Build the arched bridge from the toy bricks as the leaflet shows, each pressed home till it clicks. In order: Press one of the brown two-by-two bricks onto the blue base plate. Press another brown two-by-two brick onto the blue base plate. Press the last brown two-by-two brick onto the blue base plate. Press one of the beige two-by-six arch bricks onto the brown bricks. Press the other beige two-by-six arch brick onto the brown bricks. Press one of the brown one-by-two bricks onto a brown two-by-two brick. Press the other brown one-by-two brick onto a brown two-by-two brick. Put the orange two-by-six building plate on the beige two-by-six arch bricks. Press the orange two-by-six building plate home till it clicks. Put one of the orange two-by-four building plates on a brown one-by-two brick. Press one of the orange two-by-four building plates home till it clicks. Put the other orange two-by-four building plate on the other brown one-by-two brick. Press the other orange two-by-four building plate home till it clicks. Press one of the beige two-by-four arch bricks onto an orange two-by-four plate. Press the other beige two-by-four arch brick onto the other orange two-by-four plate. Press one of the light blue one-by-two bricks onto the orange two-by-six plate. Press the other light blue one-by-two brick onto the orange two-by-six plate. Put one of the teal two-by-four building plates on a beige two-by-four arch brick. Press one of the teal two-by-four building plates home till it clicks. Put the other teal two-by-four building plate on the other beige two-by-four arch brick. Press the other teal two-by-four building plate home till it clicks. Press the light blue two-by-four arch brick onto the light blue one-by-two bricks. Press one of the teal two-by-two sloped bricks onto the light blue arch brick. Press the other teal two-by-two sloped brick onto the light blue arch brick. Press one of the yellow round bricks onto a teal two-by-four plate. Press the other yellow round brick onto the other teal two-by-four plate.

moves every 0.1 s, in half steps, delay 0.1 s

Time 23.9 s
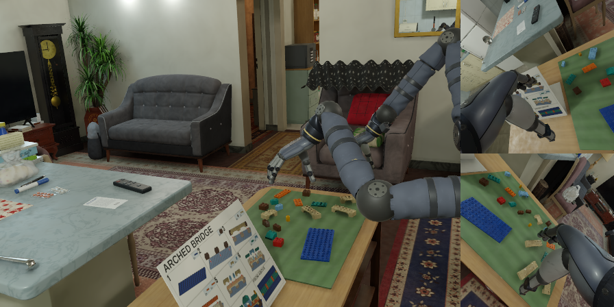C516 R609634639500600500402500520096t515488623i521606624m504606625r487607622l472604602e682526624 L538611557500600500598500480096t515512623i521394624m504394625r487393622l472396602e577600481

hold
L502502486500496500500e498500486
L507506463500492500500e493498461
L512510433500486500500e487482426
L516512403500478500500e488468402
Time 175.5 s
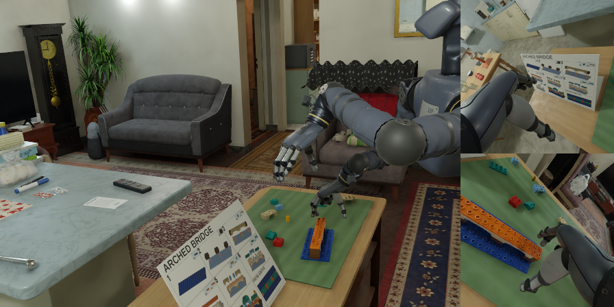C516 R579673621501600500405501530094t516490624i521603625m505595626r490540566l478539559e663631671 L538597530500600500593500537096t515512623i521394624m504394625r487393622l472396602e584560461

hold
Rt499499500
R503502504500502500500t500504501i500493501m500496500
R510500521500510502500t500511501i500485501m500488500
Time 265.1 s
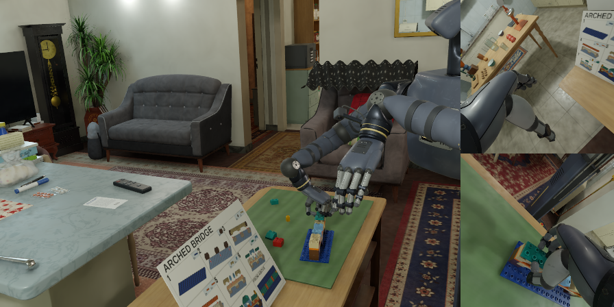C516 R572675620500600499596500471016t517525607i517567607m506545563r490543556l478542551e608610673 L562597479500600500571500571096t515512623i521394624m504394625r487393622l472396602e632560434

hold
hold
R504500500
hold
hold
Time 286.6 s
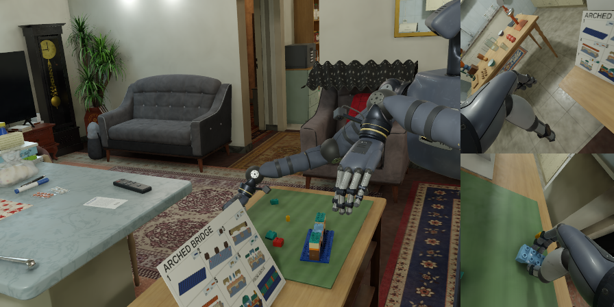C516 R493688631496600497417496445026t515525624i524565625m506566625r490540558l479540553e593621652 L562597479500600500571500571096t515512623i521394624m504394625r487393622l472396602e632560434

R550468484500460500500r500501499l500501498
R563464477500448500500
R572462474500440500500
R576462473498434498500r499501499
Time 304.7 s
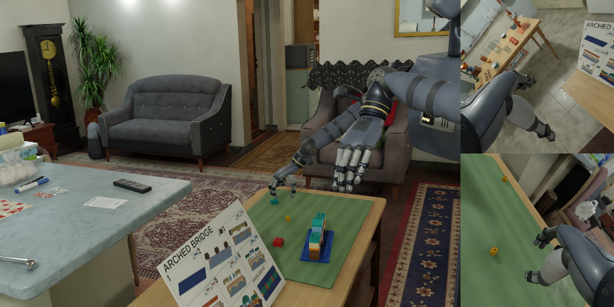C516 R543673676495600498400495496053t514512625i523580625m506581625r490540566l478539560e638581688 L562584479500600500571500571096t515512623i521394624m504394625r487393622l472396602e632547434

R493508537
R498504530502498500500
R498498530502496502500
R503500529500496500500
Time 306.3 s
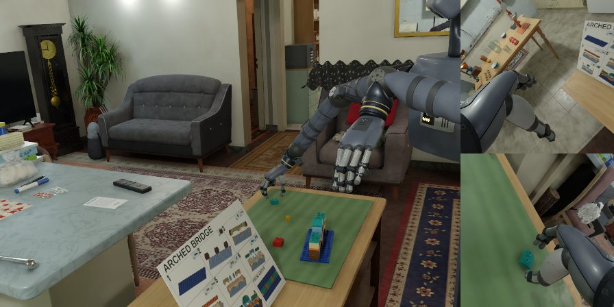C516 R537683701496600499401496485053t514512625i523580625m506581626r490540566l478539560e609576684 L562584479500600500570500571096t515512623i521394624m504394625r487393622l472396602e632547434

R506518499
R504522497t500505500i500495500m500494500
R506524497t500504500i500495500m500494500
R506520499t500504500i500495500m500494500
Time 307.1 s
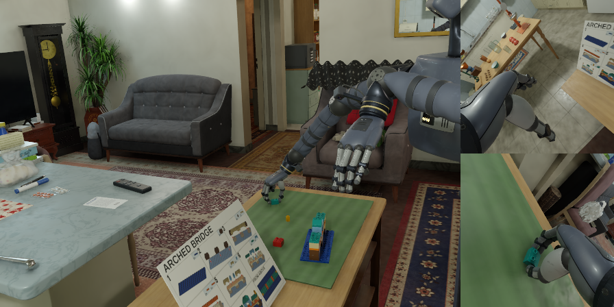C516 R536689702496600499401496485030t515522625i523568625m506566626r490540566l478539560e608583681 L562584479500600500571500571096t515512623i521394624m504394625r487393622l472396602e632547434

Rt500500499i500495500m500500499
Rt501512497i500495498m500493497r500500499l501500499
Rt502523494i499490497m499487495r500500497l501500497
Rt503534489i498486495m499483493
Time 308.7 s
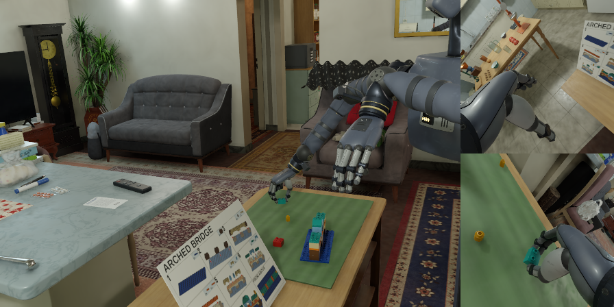C516 R543681682496600500400496493026t515525624i523565625m506565625r490542557l478541551e622573688 L562584479500600500570500571096t515512623i521394624m504394625r487393622l472396602e632547434

R517478444500508500500
R519480442500508500500
R526476419498510500500
R537470390498514500500
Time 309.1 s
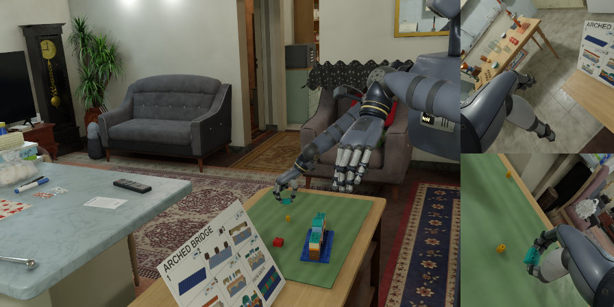C516 R547676669496600501400496500026t515525624i523565625m506565625r490542556l478541551e640585686 L562584479500600500570500571096t515512623i521394624m504394625r487393622l472396602e632547434

R543464374500516500500
R542464370500516500500
R542470372500518500500
R542474372500518500500
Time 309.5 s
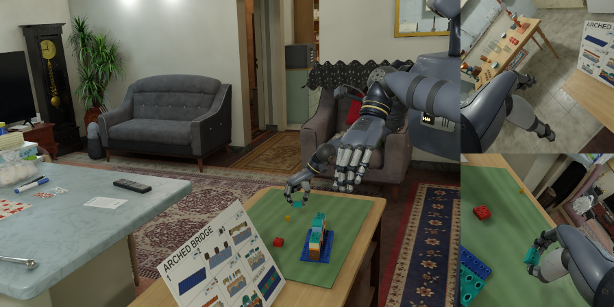C516 R555668641496600501401496512026t515525624i523565625m506565625r490542556l478541551e656602673 L562584479500600500570500571096t515512623i521394624m504394625r487393622l472396602e632547434

R539476378500516500500
R538478388500514498500e479572421
R533484407498512498500
R525488428498508500500
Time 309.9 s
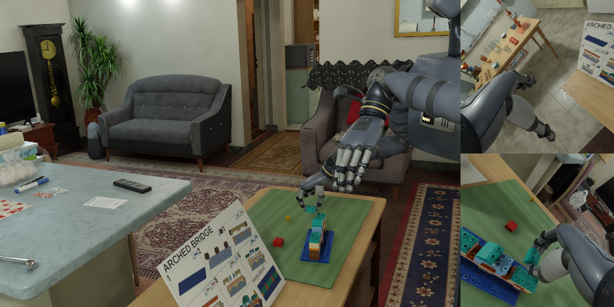C516 R563662615496600501403496524026t515525624i523565625m506565625r490542556l478541551e661618655 L562584479500600500571500571096t515512623i521394624m504394625r487393622l472396602e632547434

R518494452500506500500
R512498471
R508500487
hold
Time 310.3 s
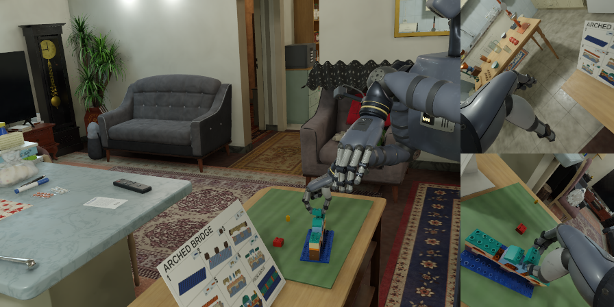C516 R566660606496600502404496528026t515525624i523565625m506565625r490542556l478541551e661623646 L562584479500600500571500571096t515512623i521394624m504394625r487393622l472396602e632547434

hold
hold
hold
R504506502500498500500
R506512503
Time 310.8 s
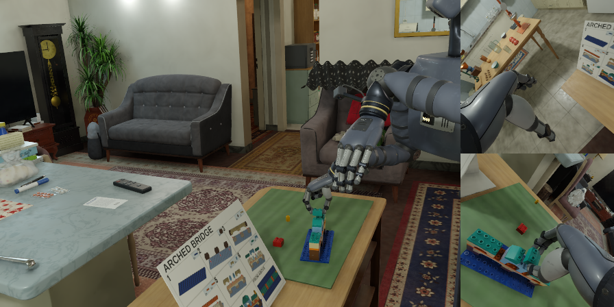C516 R566661606497600501404496528026t515525624i523565625m506565625r490542556l478541551e661624646 L562584479500600500571500571096t515512623i521394624m504394625r487393622l472396602e632547434

R504518502500498500500
R504522500
R502520498
R502518498
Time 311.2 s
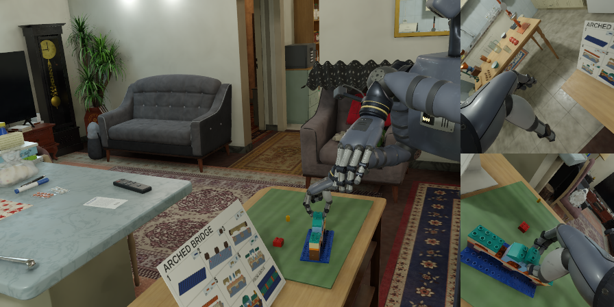C516 R566664606497600502404497527026t515525624i523565625m506565625r490542556l478541551e662623646 L562584479500600500571500571096t515512623i521394624m504394625r487393622l472396602e632547434

R502514500
R504514502
R504520500
R504526500
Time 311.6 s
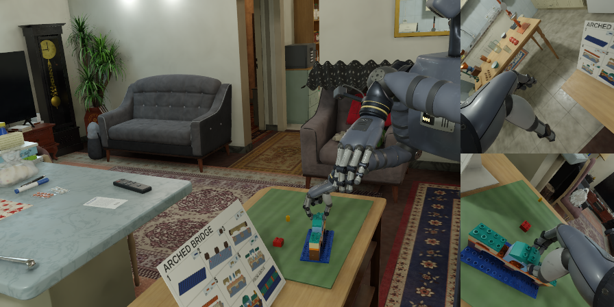C516 R566666605496600501404496527025t515525624i523565625m506565625r490542556l478541551e662623645 L562584479500600500571500571096t515512623i521394624m504394625r487393622l472396602e632547434

R504526502
R504526502
hold
hold
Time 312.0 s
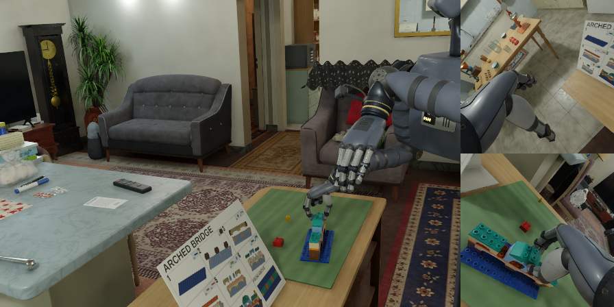C516 R566667605496600501404495527025t515524624i523565625m506564625r490542556l478541551e662623645 L562584479500600500571500571096t515512623i521394624m504394625r487393622l472396602e632547434

R504510502e474512497
R504498502
R504498500
R506498501
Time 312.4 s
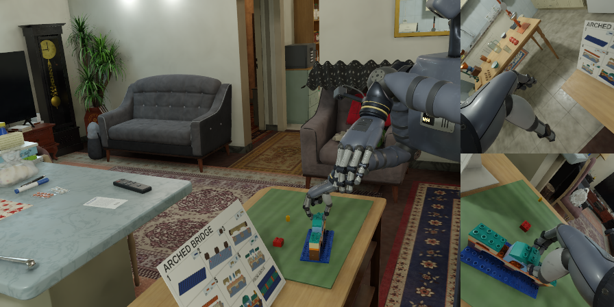C516 R566666605497600501404497527026t515524624i523565625m506564625r490542556l478541551e661623646 L561584479500600500570500571096t515512623i521394624m504394625r487393622l472396602e632547434

hold
R504502500
R502506502
R502510502
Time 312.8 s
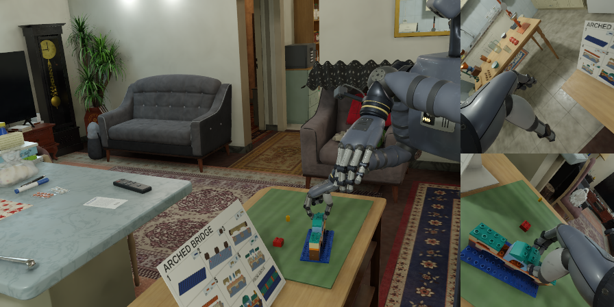C516 R567666605497600502404496527026t515524624i523565625m506564625r490542556l478541551e662623646 L562584479500600500570500571096t515512623i521394624m504394625r487393622l472396602e632547434

R502518502
R504526500
R504528500
hold
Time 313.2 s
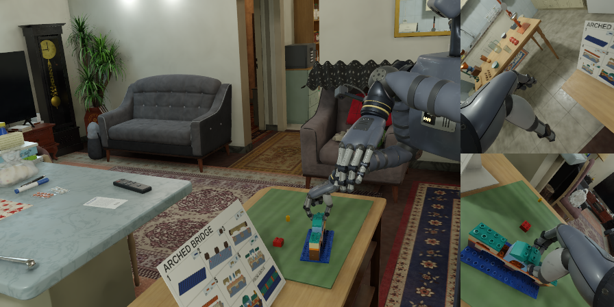C516 R566667605495600502404495527025t515524624i523565625m506564625r490542556l478541551e662623646 L562584479500600500571500571096t515512623i521394624m504394625r487393622l472396602e632547434

hold
hold
R504514502t502525493i499490497m500488496r500501500
R502504500t501509498i500496499m500496499
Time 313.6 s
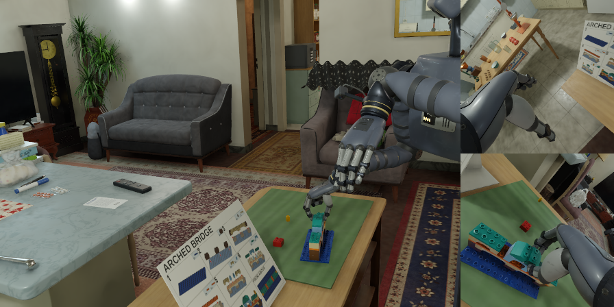C516 R566667605496600502404495527025t515524624i523565625m506564625r490542556l478541551e662623645 L562584479500600500571500571096t515512623i521394624m504394625r487393622l472396602e632547434

R502504500500500500500t500499500i500501500m500501500r500499500
Rt500498500i500502500m500502500r500499500
R504500500t500498500i500503500m500503500
R504498500t500497500i500504500m500504500
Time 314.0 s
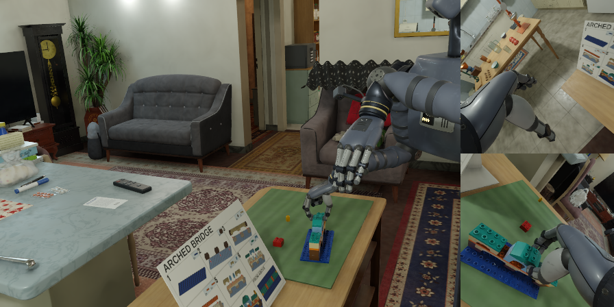C516 R566667605496600502404496527030t515521624i523567625m506566625r490542556l478541551e662624645 L562584479500600500571500571096t515512623i521394624m504394625r487393622l472396602e632547434

R502498502t500496500i500507500m500507500r500500503l500500503
Rt500498500i500505500r500499504l500499503
Rr500499507l501498506
Rt500501500
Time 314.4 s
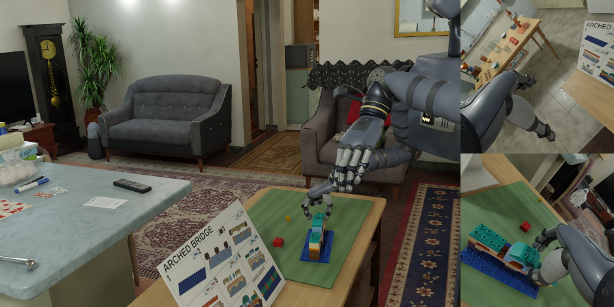C516 R566666605496600502404496527040t515518624i523573625m506573625r490541560l478541554e662623645 L562584479500600500571500571096t515512623i521394624m504394625r487393622l472396602e632547434

R504502500i500501500r500500504l500500503
Rl500500502
Rt500504500i500497500m500496500r500500502l500500502
Rt500505500m500495500
hold
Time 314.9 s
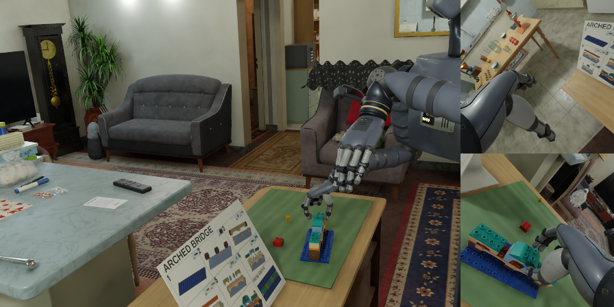C516 R566666605496600502404496527039t515520624i523573625m506573625r490541565l478539559e662623645 L562584479500600500571500571096t515512623i521394624m504394625r487393622l472396602e632547434

Rt500499500i500497500m500495500
Ri500497500m500495500
Rm500495500
Ri500497500m501500500
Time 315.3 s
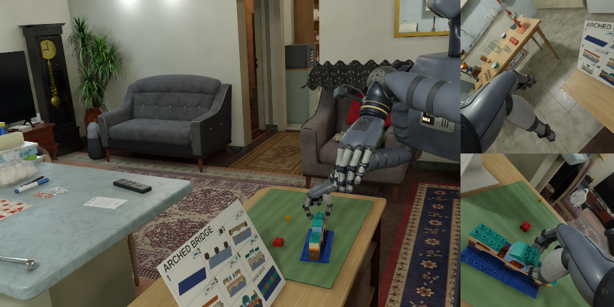C516 R566666605496600502404496527032t515521624i523569625m506567625r490541566l479539559e662623645 L562584479500600500571500571096t515512623i521394624m504394625r487393622l472396602e632547434

Ri500497501
hold
Ri500496500
Rt501511498i500495498m499494498r500500499l500500499
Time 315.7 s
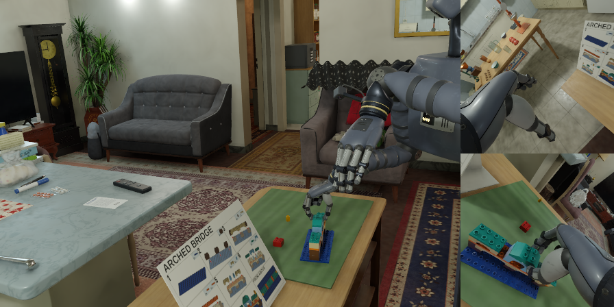C516 R566666605496600502404496527031t515521624i523566626m507567625r490541566l479539559e662623645 L562584479500600500571500571096t515512623i521394624m504394625r487393622l472396602e632547434

Rt502523495i499490497m499489496r500500497l500500497
Rt503532490i498486495m499485494l501500497
Rt503530490r500500497
Rt503530490i498484495m499485494r500500497l501501498
Rl500500498
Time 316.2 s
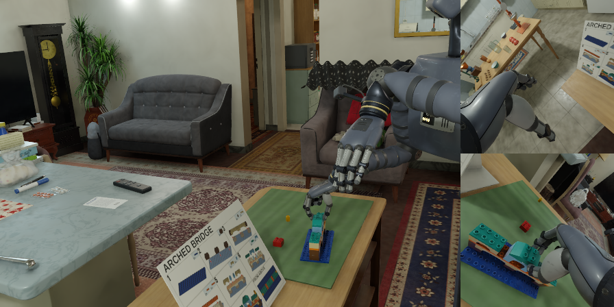C516 R566666605496600502404496527026t515524624i523565625m506565625r490541563l479539557e662623645 L562584479500600500571500571096t515512623i521394624m504394625r487393622l472396602e632547434

Rr499500497l500500498
Rr499500497l500500498
hold
R502500502r500501497l500501498
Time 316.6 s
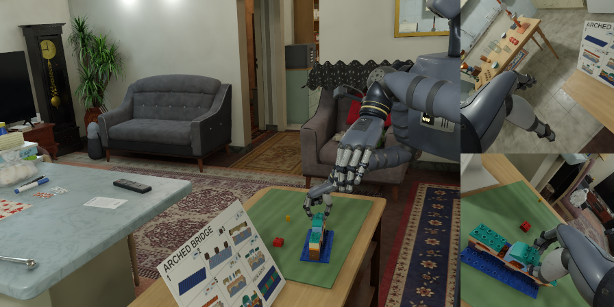C516 R566666605496600502404496527026t515524624i523565625m506564625r490540559l479540554e662623645 L562584479500600500571500571096t515512623i521394624m504394625r487393622l472396602e632547434

R502498502500502500500
hold
Rr500501499l500501499
R504504500
R504508500
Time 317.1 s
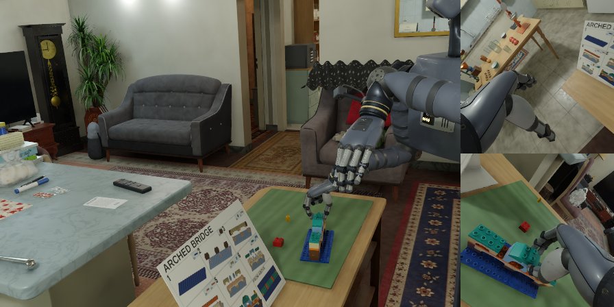C516 R566666605496600502404496527026t515524624i523565625m506564625r490541557l478541552e662624645 L562584479500600500571500571096t515512623i521394624m504394625r487393622l472396602e632547434

R504512502
R502518502
R504526502
R504526502
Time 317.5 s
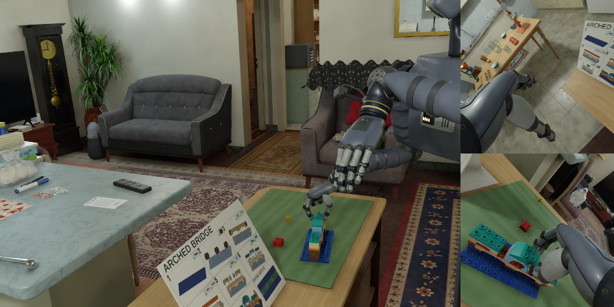C516 R566667605496600502404496527026t515524624i523564625m506564625r490542556l478542551e662624645 L562584479500600500571500571096t515512623i521394624m504394625r487393622l472396602e632547434

hold
hold
R504514502t502524493i499489497m500489496r500501500
R504506502t501508499i500496499m500496499
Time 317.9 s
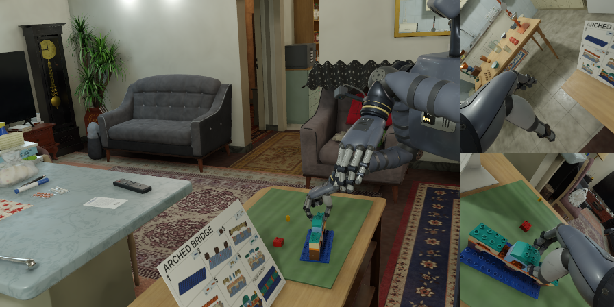C516 R566667605496600501404495527026t515524624i523564625m506564625r490542556l478542551e662624645 L562584479500600500571500571096t515512623i521394624m504394625r487393622l472396602e632547434

R502506502t500499500i500501500m500501500r500499500
R502506502t500498500i500502500m500502500r500499500
R504504502t500498500i500504500m500503500
R504498502t500497500i500504500m500504500e474510497
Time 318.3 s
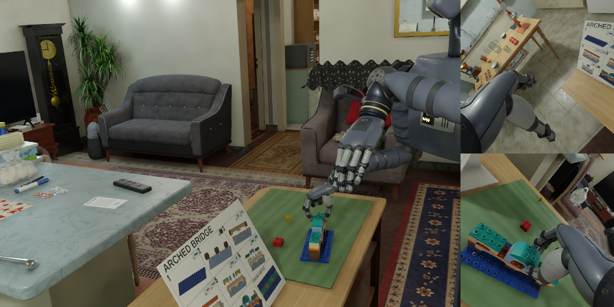C516 R566667605496600502404496527030t515521624i524567625m506566625r490542556l478542551e662624644 L562584479500600500571500571096t515512623i521394624m504394625r487393622l472396602e632547434

R504484502t500493500i500509500m500509500r500500503l501498502e472510499
R502472500t500496500r500499504l501497503e470512494
R502466500t500499500m500506500r500499507l500498505e469512492
R502468500l500499504e469514492
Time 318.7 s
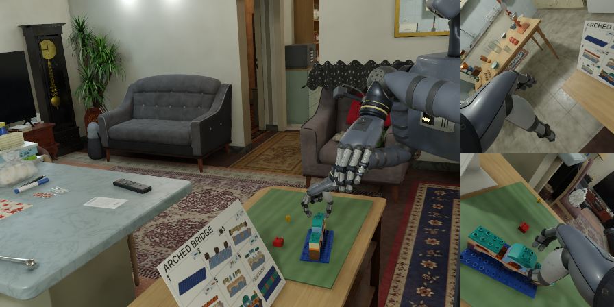C516 R566663605496600501404496527044t514516624i524575625m506575625r490541560l479539554e661623646 L562584479500600500570500571096t515512623i521394624m504394625r487393622l472396602e632547434

R504482502r500500504e471514492
Rl501500502
Rr500500502
Rl501500502
R502502500
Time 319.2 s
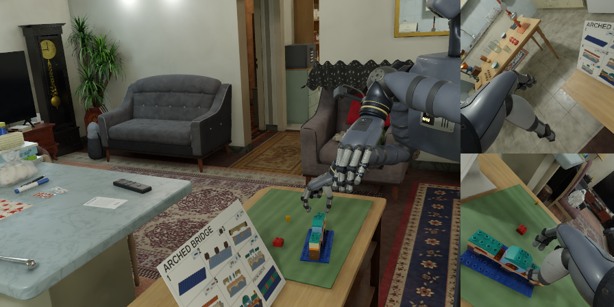C516 R566659605496600502404496527044t515517624i524576625m506576625r490540565l479539558e660624646 L562584479500600500571500571096t515512623i521394624m504394625r487393622l472396602e632547434

Rt500497501i499505501m500496498l500500501
Rt500488502i497514502m499480487
Rt500478500i495520500m499472471
Rt501476498i495523498m500474458
Rt501482497i494516497m501487465
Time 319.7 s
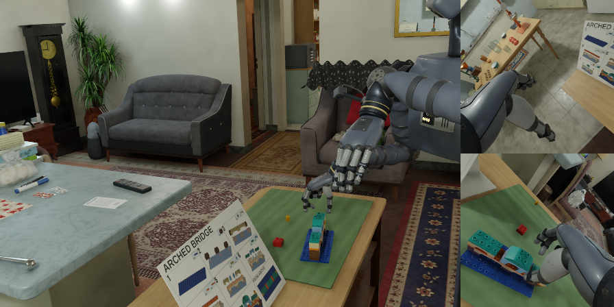C516 R566659605496600502404496527053t514506626i521590627m505556611r490540566l479539559e660624646 L562584479500600500571500571096t515512623i521394624m504394625r487393622l472396602e632547434

Rm501496483
Rt500497499m500499494
Rm500500496
R501502506t500503501i500496501
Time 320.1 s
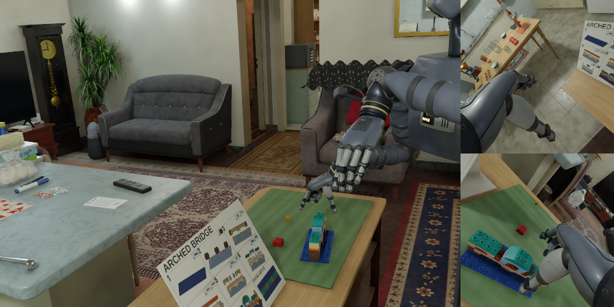C516 R566659605496600502404496527071t515488623i515604624m506543578r490540566l479539559e660624646 L562584479500600500571500571096t515512623i521394624m504394625r487393622l472396602e632547434

R493500521500494502500t500512501i500488501
R483498542500486502500t500516501i500488500
R469506571500476500500i500492499
R460518596500468502500t500511499i500491499
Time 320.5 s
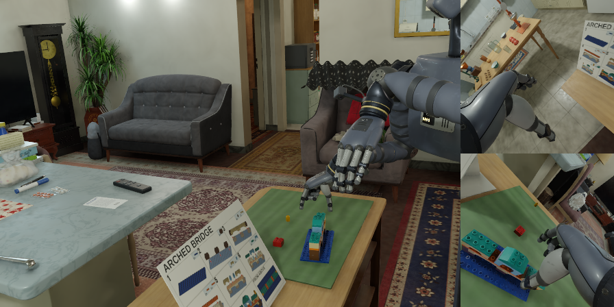C516 R564659610496600502403495523054t515499625i515592626m506544574r490540566l479539559e660621651 L562584479500600500571500571096t515512623i521394624m504394625r487393622l472396602e632547434

R456534614500462502500t500513500i500487500
R457544620500458502500t500514500i500487500e439406605
R460552616498460504500t500503500i500496500e422402593
R465558607498464504500t500509499i500492499m500500499r500500499e407408573
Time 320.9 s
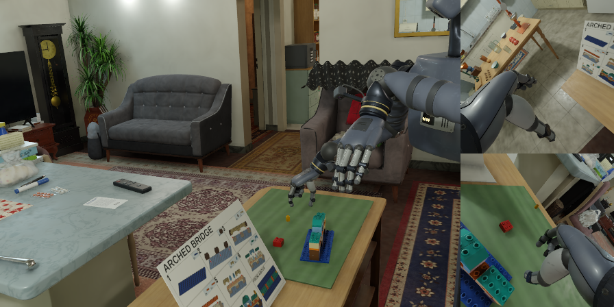C516 R554665632495600500400495495032t515514624i515579625m506544574r490540566l479539559e654603674 L562584479500600500571500571096t515512623i521394624m504394625r487393622l472396602e632547434

R471560589500470502500t499500500i500497500m500500501r500500501e397424552
R480556570500478502500t500502500i500496500m500500501e395440532
R488546549500486502500i500501500m500500501r500500501
R496536530500492502500t501513498i501487498m500500498r500500498l500501499
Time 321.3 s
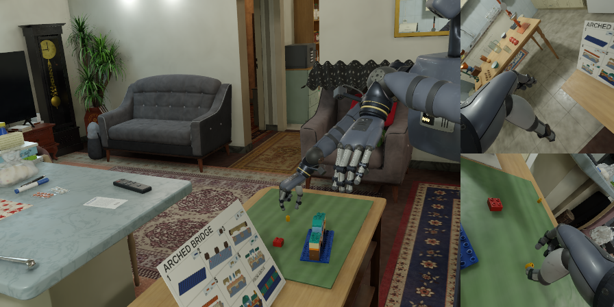C516 R547677651494600498404493472026t515518624i515574625m506543574r490540566l479539559e636585686 L562584479500600500571500571096t515512623i521394624m504394625r487393622l472396602e632547434

R503520512t500502500i500499500m500500499r500500499l500500501
Rt500508499i500493499l500501500
Rt499496501i499505501m500500501r500500501l500500501
hold
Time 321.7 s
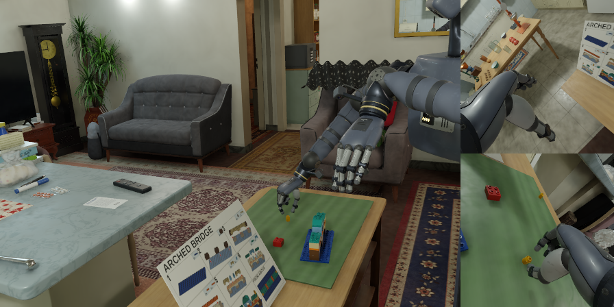C516 R546682656493600497405492469017t515524624i516569625m506543573r490540565l479539559e630582687 L562584479500600500571500571096t515512623i521394624m504394625r487393622l472396602e632547434

Rt500496501
hold
Ri500501500
R504498497
hold
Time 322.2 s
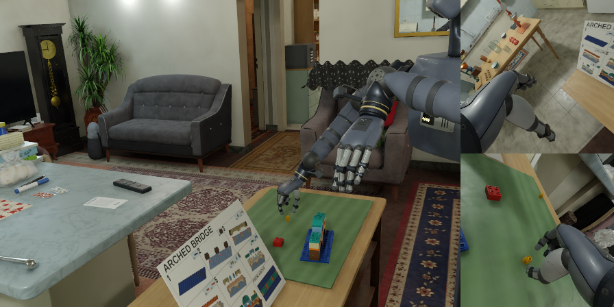C516 R546682655493600498405493469022t515521624i515572625m506543574r490540566l478539560e630582687 L562584479500600500571500571096t515512623i521394624m504394625r487393622l472396602e632547434

hold
hold
R504510498t500506500i500496500
R502520498
R502524500i500496500
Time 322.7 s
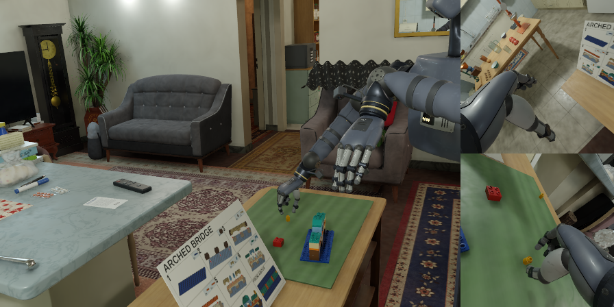C516 R546683655493600497405493469021t515522624i515572625m506543574r490540566l478539560e630583686 L562584479500600500571500571096t515512623i521394624m504394625r487393622l472396602e632547434

R504524500t500505500i500495500
R504520500t500504500
R504512498t500504500i500495500
Rt500504500i500495500
